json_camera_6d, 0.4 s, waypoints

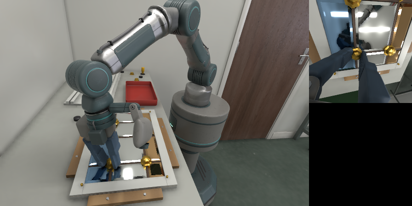R -114 167 456, 11 89 44, 98 -3 -18, 22. Base. Camera 405, 8 -88 -48
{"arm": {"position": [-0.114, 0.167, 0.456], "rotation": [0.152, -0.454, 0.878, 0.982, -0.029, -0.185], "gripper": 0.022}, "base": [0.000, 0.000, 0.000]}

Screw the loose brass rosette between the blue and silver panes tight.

{"arm": {"position": [-0.119, 0.170, 0.450], "rotation": [0.900, -0.133, 0.415, 0.435, 0.275, -0.857], "gripper": 0.000}, "base": [0.000, 0.000, 0.000]}
